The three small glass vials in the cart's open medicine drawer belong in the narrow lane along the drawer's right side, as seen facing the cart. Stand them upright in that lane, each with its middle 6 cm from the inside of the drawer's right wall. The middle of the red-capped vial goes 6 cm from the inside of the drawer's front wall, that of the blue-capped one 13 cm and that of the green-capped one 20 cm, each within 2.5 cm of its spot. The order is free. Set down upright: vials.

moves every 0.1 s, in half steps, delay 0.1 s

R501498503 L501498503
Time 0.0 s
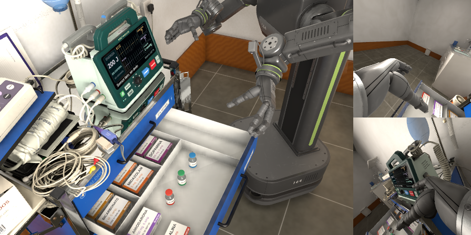C545 R496633488489525404401496510081t513490603i518589604m503590605r489590602l476588586e527671587 L530630384422554468462500592081t513510603i518411604m503411605r489410602l476412586e616575395

hold
Li501500500r500509501l500502501
Lm501500500r500536496l502520506
R502500501 Li502500500m502500500r502553473l505545497
Lr502543457l506551473
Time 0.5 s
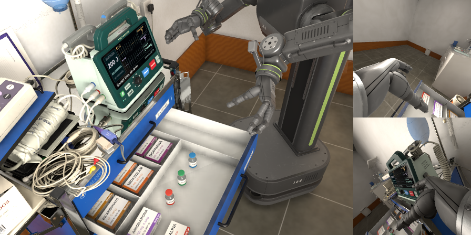C545 R495633488489525404401496510081t513490603i518589604m503590605r489590602l476588586e527671587 L530630384422554468462499592081t513510603i519411604m504411605r489435601l478425591e616575395

Lr502519463l503531461
Ll501510471
Ll501500489
Lr500500496l501500495
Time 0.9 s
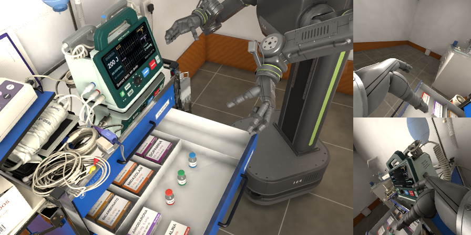C545 R496633488490525404401496510081t513490603i518589604m503590605r489590602l476588586e527671587 L530630384422554468462499592081t513511603i520411604m505411605r491467559l482468554e616575395

R501494503 L502494501r500500498l501500498
R501480503e500482500 L502480501r500500498l500500498e498482499
R501462503e500464500 L502462501e498464499
R502444501e498448499 L501444503e500448500
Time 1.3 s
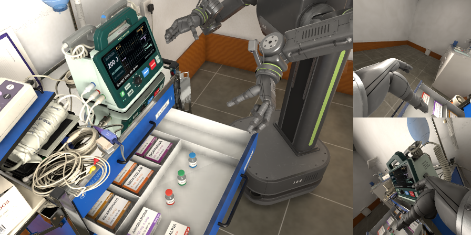C545 R495631488490525404401496510081t513490603i518589604m503590605r489590602l476588586e527670586 L530629384422554468462499592081t513511603i520411604m505411605r491467557l482468551e616574396

R502434501e493440496 L501432503r500499499e503442503
R502434501e493440496 L501434503e503442503
R501440503e498444499 L502440501e501444503
R501444503e500446500 L502444501e498446499
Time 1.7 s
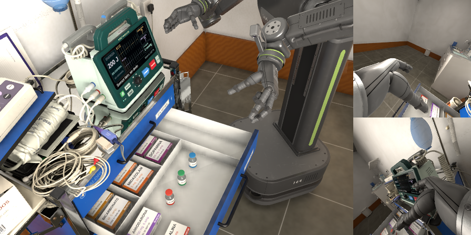C545 R496621488490525404401496510081t513490603i518589604m503590605r489590602l476588586e526661586 L530619384422554468462499592081t513511603i520411604m505411605r492466556l482468551e617565396

R501450503e503448503 L502448501e496448499
R501460503e511454506 L501460503e491454495
Re509472505
hold
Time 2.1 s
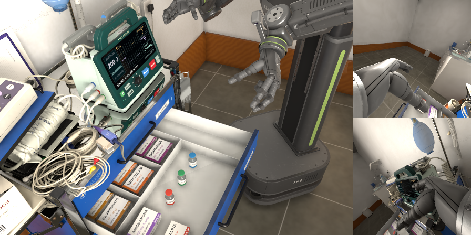C545 R495613488490525404401496510081t513490603i518589604m503590605r489590602l476588586e527652586 L530611384422554468462499592081t513511603i520411604m505411605r492466555l482468551e617557396

hold
R502498501
hold
hold
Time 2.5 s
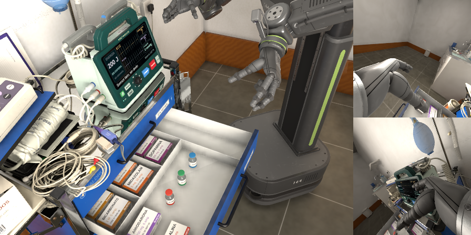C545 R495613488490525404401496510081t513490603i518589604m503590605r489590602l476588586e527651587 L530611384422554468462499592081t513511603i520411604m505411605r492466555l482468551e616555395

L499498496510496509500t500496501i500506501m500504500e501496503
L493500489519492521500t500491501i500512501m500509500e501492504
L487504481531484535500t500489501i500514501m500512500e501496503
L481508473540478545500t500487500i500511500m500512500e509528484
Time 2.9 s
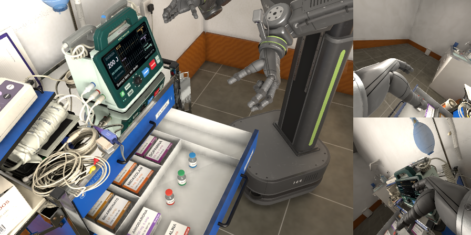C545 R496613488490525404401496510081t513490603i518589604m503590605r489590602l476588586e527651586 L529611383419551469460491591073t513504604i520421606m505417605r492466555l482468551e616555396

L479514468548474551500t500488500i500505500m500512500e517558468
L478518465552472553500t500495500i500504500m500505500
L478522465554470553500t500495500i500504500m500505500
L479526466555470551500t500487499i500506500m500505499r500500499l500499499
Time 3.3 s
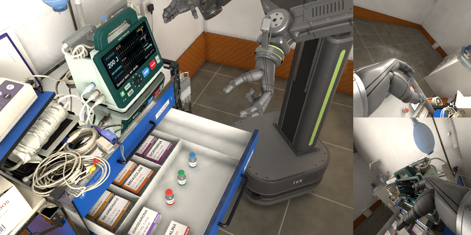C545 R495613488490525404401496510081t513490603i518589604m503590605r489590602l476588586e527651586 L525612378413537469455461580052t513493605i520428606m505429605r492466555l482468551e618561392

L479530466557468552500t500499500i500501500m500502500r500501500
L479534468557468550500t500501500r500501500
L481540469558466548500r500500501
L480542470559466546500e500592481
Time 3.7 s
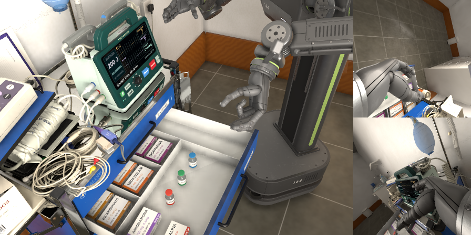C545 R496613488490525404401496510081t513490603i518589604m503590605r489590602l476588586e527651586 L521617372410522462460426553044t513488604i520432606m505432605r492467555l482467550e620577386

L481546473557466546500
L483550475557466544500
L483556480560464543500e497608495
L480560483562464541500e492604499
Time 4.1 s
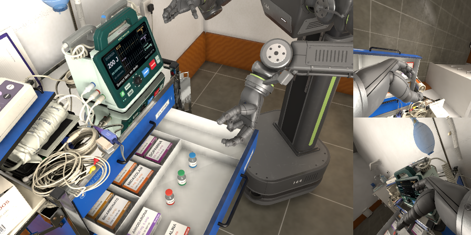C545 R496613488490525404401496510081t513490603i518589604m503590605r489590602l476588586e527651586 L518625366415512449478403514046t513489604i520431606m505431605r492466556l482467550e621592383

L478564489563464539500e488604505
L477566493562464537500
L477570499562464535500
L476574503563464533500
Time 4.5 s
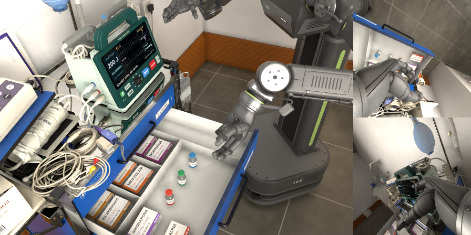C545 R496613488490525404401496510081t513490603i518589604m503590605r489590602l476588586e527651586 L514636363424515437501403476046t513489604i520431606m505431605r492466556l482467550e619609383

L476578509565462532500
L474578515566462530500
L472582522567462528500
L468582527567464526500
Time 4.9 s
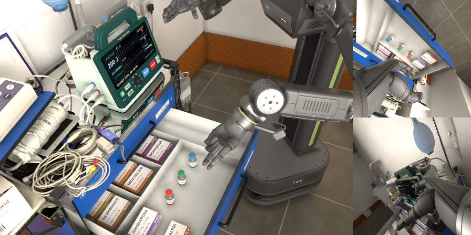C545 R496613488490525404401496510081t513490603i518589604m503590605r489590602l476588586e527651586 L510650364435528429526420445046t513489604i520431606m505431605r492466556l482467550e616625387

L465584537570464525500
L465584543570464523500
L462586553571464521500
L462584559572466519500
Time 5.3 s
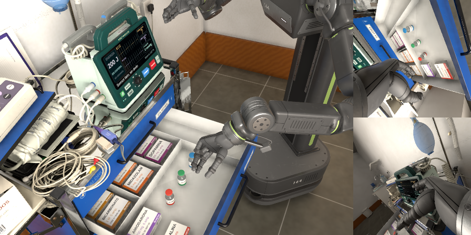C545 R496613488489525404401496510081t513490603i518589604m503590605r489590602l476588586e527651586 L505665370445548432549452427046t513489604i520431606m505431605r492466556l482467550e611640394

L459582569572466517500
L456580576573468515500
L454578584572468513500
L455572586570470510500
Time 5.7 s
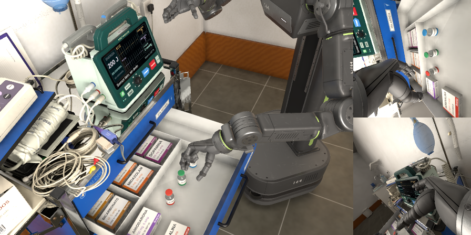C545 R496613488489525404401496510081t513490603i518589604m503590605r489590602l476588586e527651586 L498679381451569446566488426046t513489604i520431606m505431605r492466556l482467550e605652404

L461558580558476508500
L470544566546482507500
L482526543528488503500
hold
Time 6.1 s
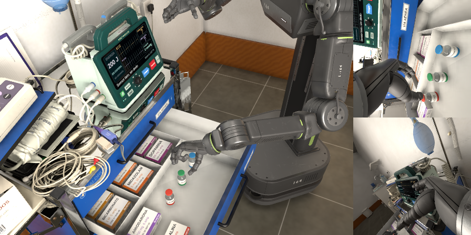C545 R495613488489525404401496510081t513490603i518589604m503590605r489590602l476588586e527651586 L491690394454581464576514436046t513489604i520431606m505431605r492466556l482467550e599661414

hold
L501500503502500501500
hold
hold
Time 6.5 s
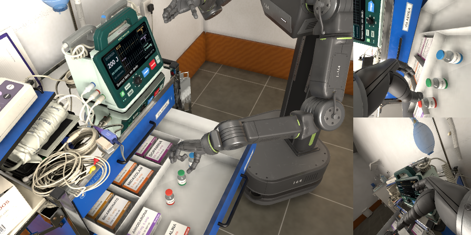C545 R496613488490525404401496510081t513490603i518589604m503590605r489590602l476588586e527651586 L491691396455583467577517438046t513489604i520431606m505431605r492466556l482467550e597662416

hold
L501520504
L500544506
L498570506
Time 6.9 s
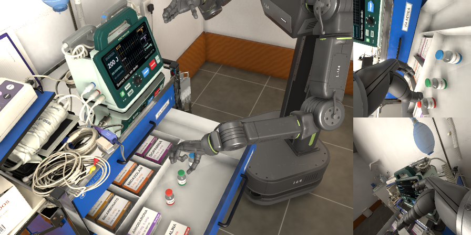C545 R496613488490525404401496510081t513490603i518589604m503590605r489590602l476588586e527651586 L491692396455583467577517438046t513489604i520431606m505431605r492466556l482467550e597662417

L499582504
L501572503
L501552503
L501528503
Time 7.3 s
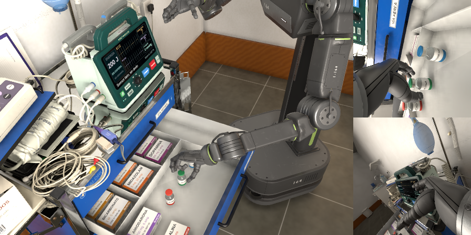C545 R495613488490525404401496510081t513490603i518589604m503590605r489590602l476588586e527651586 L490705396455583467577517438046t513489604i520431606m505431605r492466556l482467550e596664420

hold
L502502501
L502500501
hold
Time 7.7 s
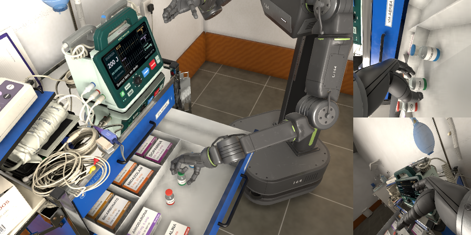C545 R495613488490525404401496510081t513490603i518589604m503590605r489590602l476588586e527651586 L490707396455583467577517438046t513489604i520431606m505431605r492466556l482467550e595664420

hold
hold
hold
L502496501499500502500
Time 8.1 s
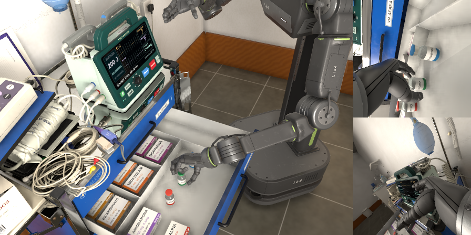C545 R495613488490525404401496510081t513490603i518589604m503590605r489590602l476588586e527651586 L490707396455583467577517438046t513489604i520431606m505431605r492466556l482467550e595664420

hold
hold
L501498503
hold
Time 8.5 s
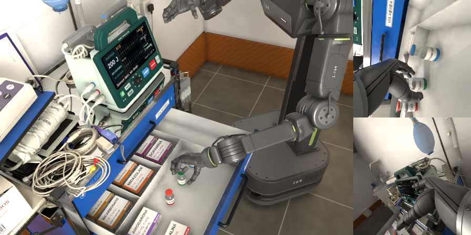C545 R496613488490525404401496510081t513490603i518589604m503590605r489590602l476588586e527651586 L490707396454582467577518438046t513489604i520431606m505431605r492466556l482467550e596664420

hold
Lt500494500i500505500m500506500
Lt500488500i500511500m500511500
Lt500488500i500512500m500512500
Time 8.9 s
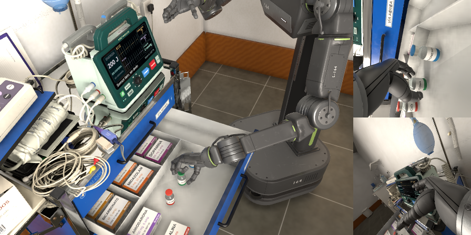C545 R495613488490525404401496510081t513490603i518589604m503590605r489590602l476588586e527651586 L490707396454582467577518438040t513487605i520434606m505435605r492466556l482467550e596664421

Lt500489500i500512500m500511500
Lt500497499i500503499m500502499r500500499
Lt500496498m500502498r500500497l500500498
L502486501t501495498
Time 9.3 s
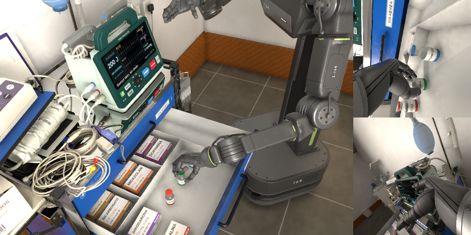C545 R496613488490525404401496510081t513490603i518589604m503590605r489590602l476588586e527651586 L490707397454582467577518438024t513480605i520444605m505442606r492466555l482467550e596664421

L502462501t501492498i500504499m500505499
L503432505500502500500t500493499r500500498l501500498
L505406512500504500500e514486475
L510404535500506500500e519490481
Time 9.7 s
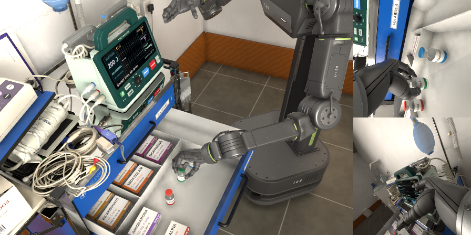C545 R495613488490525404401496510081t513490603i518589604m503590605r489590602l476588586e527651586 L491701397454582467576518438023t513479604i520444605m505443605r492466552l482467547e597664420

L518424567500508500500i499503500r500499498l500499499e527500496
L525454598500510500500
L529478617500512500500
L531490626500514500500
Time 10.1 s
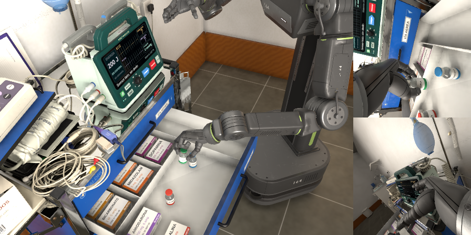C545 R496613488490525404401496510081t513490603i518589604m503590605r489590602l476588586e527651586 L493689408453582469573517434023t513479604i520444605m505444605r492466550l482466546e601664418

L533496626500514500500
L533502624500514500500
L531510624503514499500
L528520608e523518545
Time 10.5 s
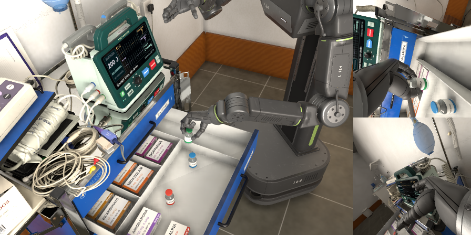C545 R495613488490525404401496510081t513490603i518589604m503590605r489590602l476588586e527651586 L498689429451582472568517429023t513479604i520444606m505444605r492466550l482466546e606668426

L521534585502508501500
L514534555500506500500
L508524528
hold
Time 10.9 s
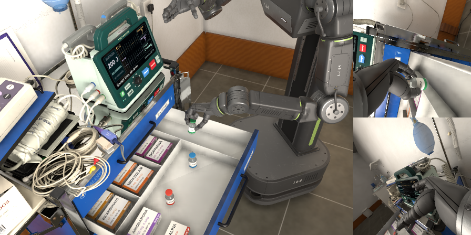C545 R496613488490525404401496510081t513490603i518589604m503590605r489590602l476588586e527651586 L501694442450583475565517426023t513479604i520444606m505444605r492466550l482466546e610670433

hold
hold
hold
L500522500
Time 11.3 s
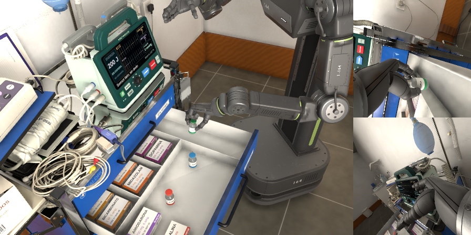C545 R495613488490525404401496510081t513490603i518589604m503590605r489590602l476588586e527651586 L502695443450583475565517426023t513479604i520444606m505444605r492466550l482466546e610671433

L500544500
L500560500
L500556500
L502544501
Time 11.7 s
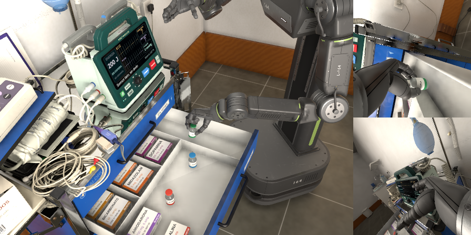C545 R495613488490525404401496510081t513490603i518589604m503590605r489590602l476588586e527651586 L501702443450583475565517426023t513479604i520444606m505444605r492466550l482466546e611671434

L502532501
L502518501
hold
hold
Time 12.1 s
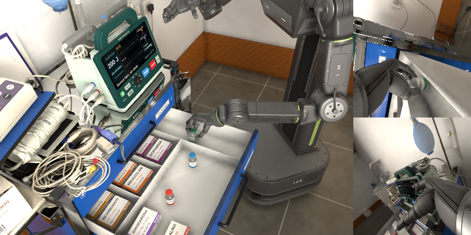C545 R495613488490525404401496510081t513490603i518589604m503590605r489590602l476588586e527651586 L501707443450583475565517426023t513479604i520444606m505443605r492466550l482466546e611671435

hold
Lt501496500i500502500m500502500
L500498500t501500500i500499500m500501500
L500496500t500501500m500499500
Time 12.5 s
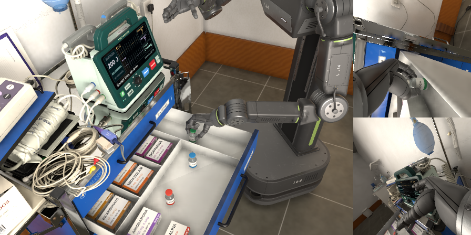C545 R495613488490525404401496510081t513490603i518589604m503590605r489590602l476588586e527651586 L501707443450583475565517426024t512479605i520444606m505443606r492466550l482466546e611671435

Lt500502500i500498500m500498500
L502494501t500502500i500498500
L502490501t500503500i500497500m500497500
L502470501t500508500i500491500m500492500r500500502l500500501
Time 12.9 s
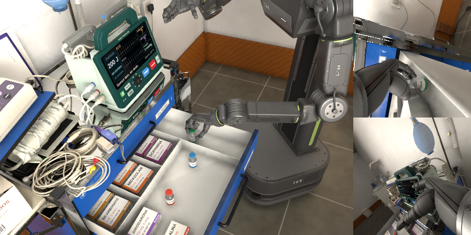C545 R495613488490525404401496510081t513490603i518589604m503590605r489590602l476588586e527651586 L501707443450583475565517426028t512481605i520441606m505441606r492466550l482466546e611671435

L501444498500498500500t500508500i500490500m500491500e499498491
L497416484500494500500l500500501
L490402465499492497500r500500502l500500501
L478420432497488495500l500500501
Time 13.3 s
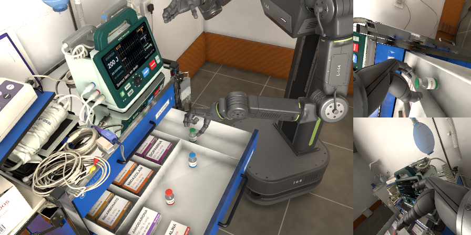C545 R495613488490525404401496510081t513490603i518589604m503590605r489590602l476588586e527651586 L501697442450583474566517427045t512489605i520432606m505432606r492466552l482466547e611671434

L468450403499484491500r500500502l500500501
L460476382497480491500r500500502l500500501e446480453
L459490373497478489500l500500501
L458494371495478488500l501501502
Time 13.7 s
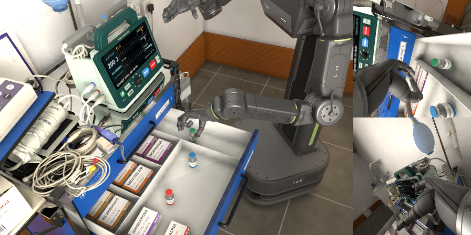C545 R495613488490525404401496510081t513490603i518589604m503590605r489590602l476588586e527651586 L496689426457585469573513433046t512490605i520431606m505432606r492466555l482466548e604669429

L458496371495476488500
L458496371495476490500
L458498371495478490500
L458498369497480491500
